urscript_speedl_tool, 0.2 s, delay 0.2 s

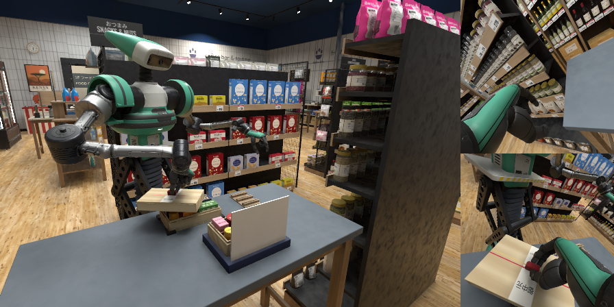R -212 371 830, -29 96 3, 11 0 99, 11, tips 15 35 124, 23 61 125, 6 61 125, -10 43 56, -22 42 51. L 188 332 1308, 31 94 -16, -82 35 46, 27, tips 15 -18 125, 15 -76 126, 6 -43 74, -10 -40 66, -21 -39 59. Base. Camera 518, 0 26 97, 100 -1 0

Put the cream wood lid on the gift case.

speedl(in_tool([-0.095, 0.063, -0.026, 0.34, -0.01, -1.12]), a=5) # right
rq_move(255) # right
set_thumb([0.000, 0.000, 0.000]) # right
set_index([0.000, 0.000, 0.000]) # right
set_middle([0.000, 0.000, 0.000]) # right
set_ring([0.000, 0.000, 0.000]) # right
set_little([0.000, 0.000, 0.000]) # right
speedl(in_tool([0.000, 0.000, 0.000, 0.00, 0.00, 0.00]), a=5) # left
rq_move(183) # left
set_thumb([0.000, 0.000, 0.000]) # left
set_index([0.000, 0.000, 0.000]) # left
set_middle([0.000, 0.000, 0.000]) # left
set_ring([0.000, 0.000, 0.000]) # left
set_little([0.000, 0.000, 0.000]) # left
set_base([0.000, 0.000, 0.00])
